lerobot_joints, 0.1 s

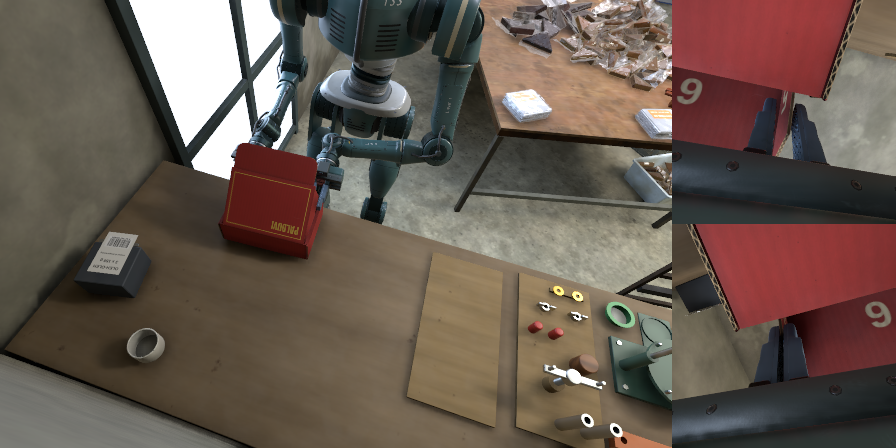R joints -21 7 -6 110 -41 -9 50, 461 -218 109, 99 3 -13, -2 100 7, 2. L joints 24 11 -81 93 -59 -84 94, 449 -1 114, 99 10 -11, -10 100 0, 17. Torso joints 484. Base. Camera 997 198 878, -55 -13 -83, -32 94 6
{"right_j1.pos": -21.1, "right_j2.pos": 6.8, "right_j3.pos": -6.0, "right_j4.pos": 110.2, "right_j5.pos": -41.0, "right_j6.pos": -8.6, "right_j7.pos": 49.6, "right_grip.pos": 2, "left_j1.pos": 23.5, "left_j2.pos": 11.1, "left_j3.pos": -81.3, "left_j4.pos": 92.6, "left_j5.pos": -59.0, "left_j6.pos": -83.9, "left_j7.pos": 93.7, "left_grip.pos": 16, "t1.pos": 483.9, "forward.pos": 0.0, "left.pos": 0.0, "turn_left.pos": 0.0}

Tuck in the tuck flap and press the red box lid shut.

{"right_j1.pos": -21.1, "right_j2.pos": 6.4, "right_j3.pos": -5.7, "right_j4.pos": 110.0, "right_j5.pos": -41.3, "right_j6.pos": -7.9, "right_j7.pos": 49.5, "right_grip.pos": 0, "left_j1.pos": 20.9, "left_j2.pos": 12.6, "left_j3.pos": -83.3, "left_j4.pos": 97.1, "left_j5.pos": -61.3, "left_j6.pos": -86.8, "left_j7.pos": 92.4, "left_grip.pos": 16, "t1.pos": 484.5, "forward.pos": 0.2, "left.pos": 0.0, "turn_left.pos": 0.0}
